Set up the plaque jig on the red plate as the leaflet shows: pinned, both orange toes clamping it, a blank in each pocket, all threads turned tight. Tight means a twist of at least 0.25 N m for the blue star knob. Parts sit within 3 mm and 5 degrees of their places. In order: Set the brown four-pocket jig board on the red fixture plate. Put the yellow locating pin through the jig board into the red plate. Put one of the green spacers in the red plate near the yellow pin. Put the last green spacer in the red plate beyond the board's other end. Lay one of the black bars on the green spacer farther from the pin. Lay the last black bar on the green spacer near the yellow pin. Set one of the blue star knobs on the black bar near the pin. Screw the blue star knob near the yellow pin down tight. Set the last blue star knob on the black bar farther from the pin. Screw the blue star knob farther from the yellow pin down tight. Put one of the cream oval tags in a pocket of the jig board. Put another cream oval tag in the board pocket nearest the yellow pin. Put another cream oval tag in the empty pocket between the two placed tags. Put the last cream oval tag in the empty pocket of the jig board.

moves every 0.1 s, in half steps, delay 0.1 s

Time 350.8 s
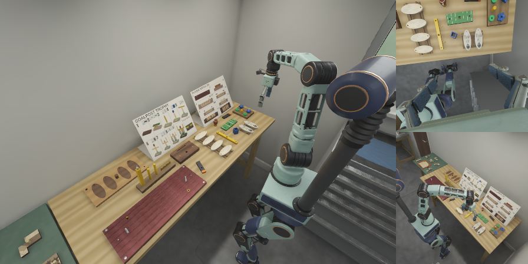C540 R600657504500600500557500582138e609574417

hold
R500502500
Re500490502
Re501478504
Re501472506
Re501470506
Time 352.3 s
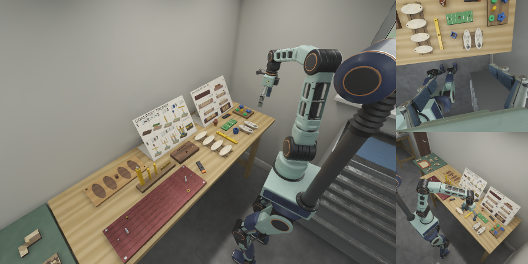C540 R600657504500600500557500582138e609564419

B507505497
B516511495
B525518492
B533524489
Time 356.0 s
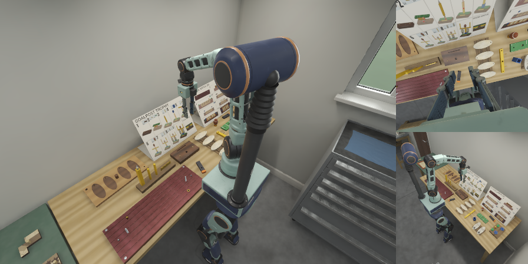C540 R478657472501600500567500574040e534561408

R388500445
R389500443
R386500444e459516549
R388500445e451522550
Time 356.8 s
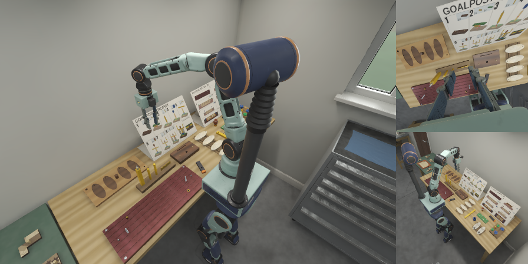C540 R429657446501600500566500575040e513569426

R389518443e410548512
R390528445499498504500e407556504
R394540447e408564496
R400554450e409568488
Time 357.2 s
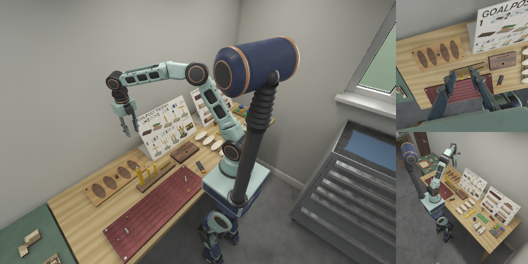C540 R405661433501600500566500575040e492580429

R403568453e412574482
R417582461
R428596466
R441606474
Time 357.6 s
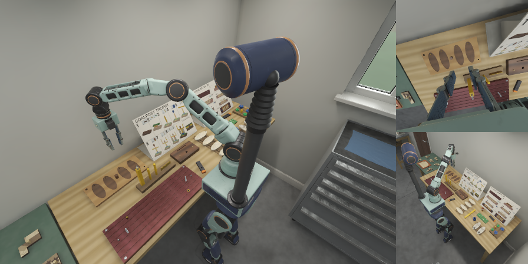C540 R385675422501600500566500575040e472597425

R454612482
R469608490
R480598495
R490578499
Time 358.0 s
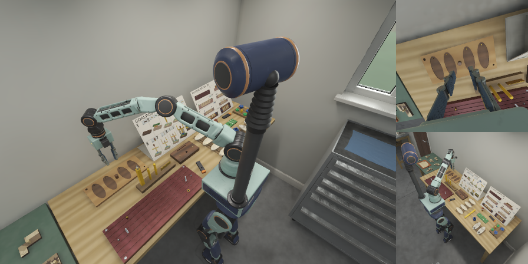C540 R375699417501600500566499575040e461613421

R496560501
R498544502
R498534500
R500520500
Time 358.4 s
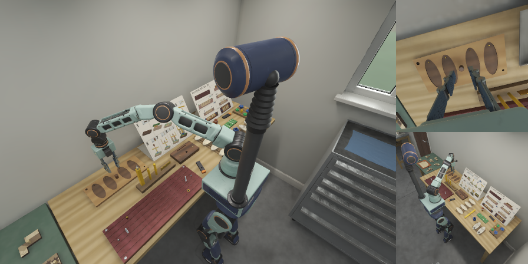C540 R373713417500600500566500575040e458620421

hold
hold
hold
hold
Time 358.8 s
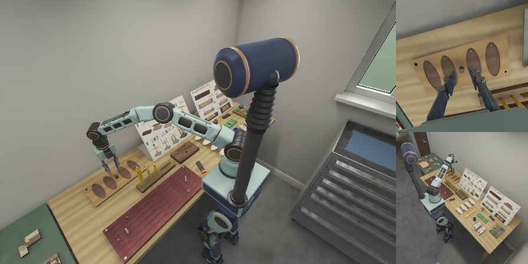C540 R373716417500600500566500575040e458620421

R501514494
R503528490
R505534491e496512503
R503532492500498500500e495516505
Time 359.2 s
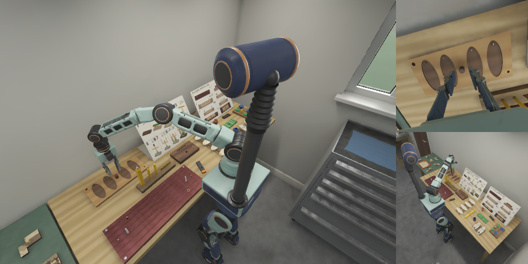C540 R374720415500600500566500575040e458621421

R503532496
R500532498
R500528500
R500524500
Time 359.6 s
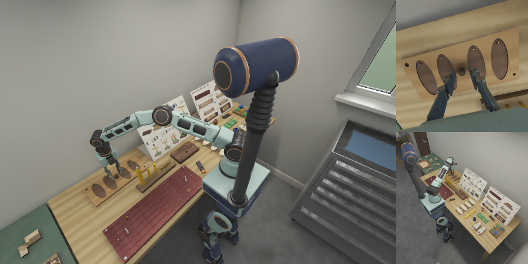C540 R374727415500600500565500576040e457625422

R500514500
R500504500
hold
R500500500500500500460
hold
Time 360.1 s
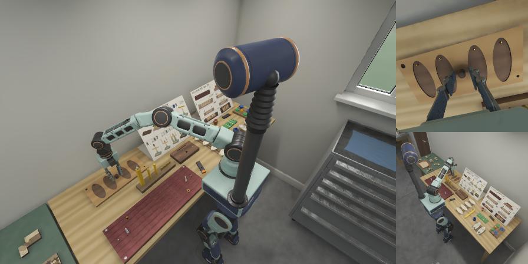C540 R374729415500600500565500576040e456627422

hold
hold
hold
hold
